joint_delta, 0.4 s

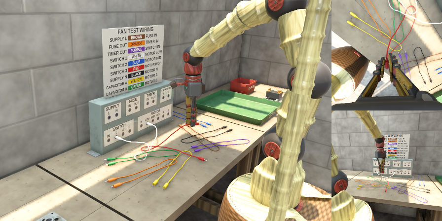R joints 15 -10 28 108 -4 55 121, 438 -120 192, -4 -5 -100, 73 -69 1, 10. Torso joints 129. Base. Camera -177 928 681, 55 -76 -35, -80 -60 4

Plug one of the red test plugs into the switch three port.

R469559485433493512261490 B500500500
